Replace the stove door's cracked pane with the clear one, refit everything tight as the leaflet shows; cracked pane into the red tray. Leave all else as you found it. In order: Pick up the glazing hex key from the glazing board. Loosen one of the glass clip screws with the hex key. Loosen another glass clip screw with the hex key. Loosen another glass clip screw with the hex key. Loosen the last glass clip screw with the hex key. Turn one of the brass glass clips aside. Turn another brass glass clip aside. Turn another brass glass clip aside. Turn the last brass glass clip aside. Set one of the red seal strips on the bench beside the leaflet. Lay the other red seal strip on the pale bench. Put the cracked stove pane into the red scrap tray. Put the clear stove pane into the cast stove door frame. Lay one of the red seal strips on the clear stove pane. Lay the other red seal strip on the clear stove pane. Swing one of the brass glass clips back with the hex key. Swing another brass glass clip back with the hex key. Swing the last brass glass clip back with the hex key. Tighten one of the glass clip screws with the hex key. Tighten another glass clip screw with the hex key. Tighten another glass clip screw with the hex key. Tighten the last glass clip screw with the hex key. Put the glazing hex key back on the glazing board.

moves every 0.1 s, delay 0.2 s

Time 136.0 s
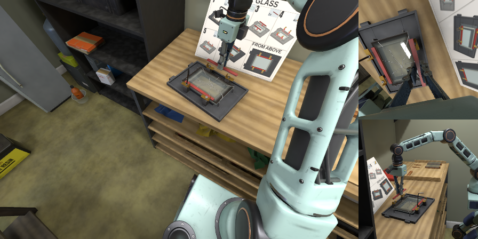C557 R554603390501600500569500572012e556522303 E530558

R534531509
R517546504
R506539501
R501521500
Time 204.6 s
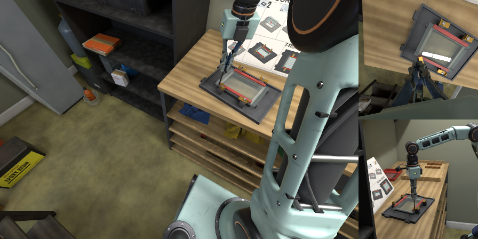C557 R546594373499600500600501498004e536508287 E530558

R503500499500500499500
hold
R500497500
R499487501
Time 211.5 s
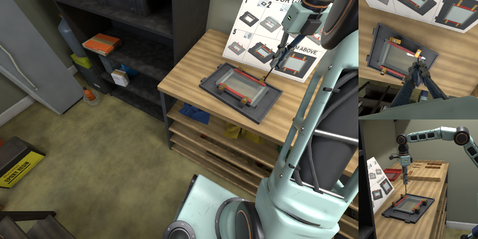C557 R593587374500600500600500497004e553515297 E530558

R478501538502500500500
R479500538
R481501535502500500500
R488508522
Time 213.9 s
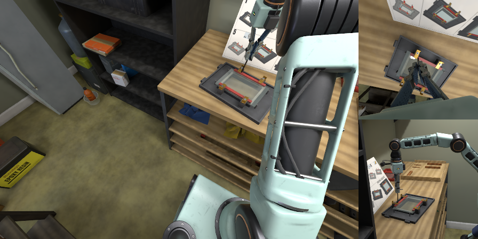C557 R574593391501600503600499497004e546522306 E530558

hold
hold
R501487500
R503476499500497500500
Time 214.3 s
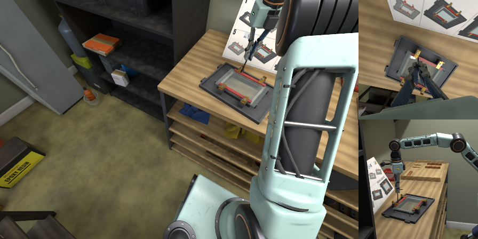C557 R574594391501600503600499497004e546522305 E530558

R509481495500482500500
R516494491499466499500
R519500489499458499500
R520500489499456499500
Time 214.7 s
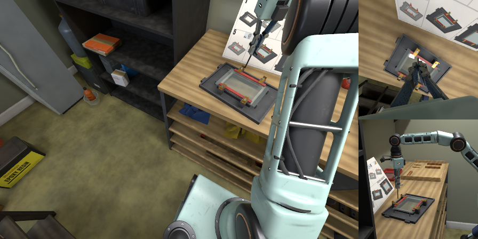C557 R577587389501600503597499523004e549521304 E530558

R520500488499456500500
R520500489499457500500
R520500489499457499500
R520500488499456499500
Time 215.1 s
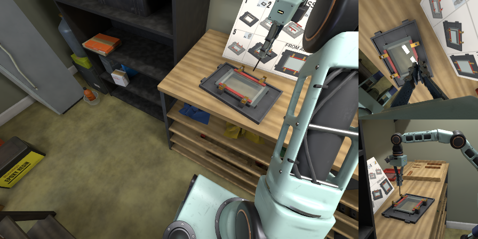C557 R586587384500600502563499578004e555519301 E530558

R519500488499456500500e510497494
R518500490499460500500
R511505494499475500500
R504509498
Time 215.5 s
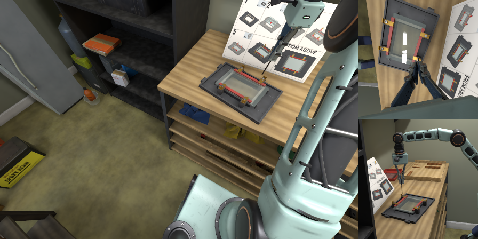C557 R594587379500600500504500600004e560518298 E530558

R500507500
hold
hold
R500502500
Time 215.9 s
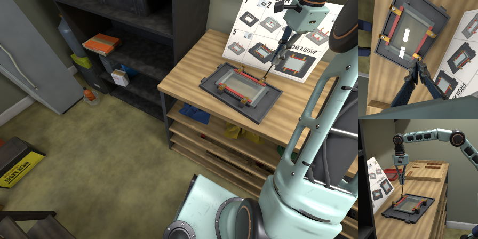C557 R595589379500600500496500600004e561518298 E530558

R501504500
R501506500
R500507500
hold
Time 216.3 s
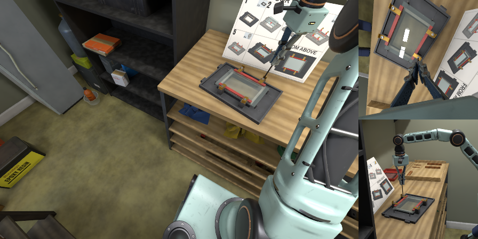C557 R595591379500600500496500600004e561518298 E530558

hold
R500503499500499500500
hold
hold
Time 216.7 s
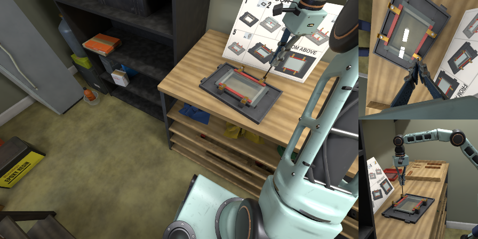C557 R595591379500600500495500600004e561518298 E530558

R500500500
R500497500499498500500
R500497499500484500500
R500499500500471500500
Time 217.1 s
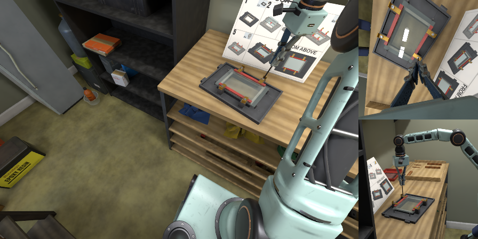C557 R595591378500600500494500600004e561518297 E530558

R500502500500478500500
R500506501
hold
hold
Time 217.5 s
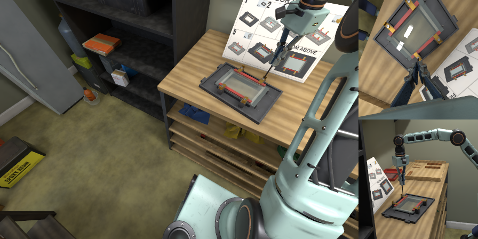C557 R595592379500600500467500594004e562517297 E530558

hold
R500501499500522500500
R500501499500544500500
R500501500499552500500
